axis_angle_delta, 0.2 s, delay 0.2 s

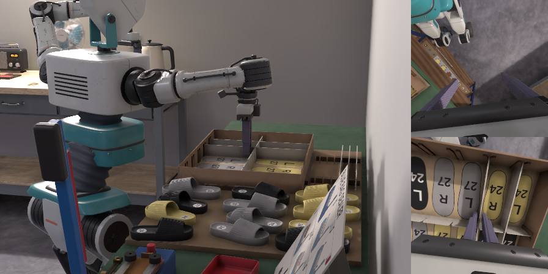R 412 -311 47, 1 0 -100, 88 47 1, 15. L 393 272 250, 0 0 -100, 0 100 0, 128. Base. Camera -1180 -1549 626, 72 65 -26, 66 -75 -1

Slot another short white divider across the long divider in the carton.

right position: 0.5 -1.7 4.7; rotation: 0.11 0.01 -0.99 4.5
left position: 0.0 0.0 0.0
base: 0.0 0.0 0.0
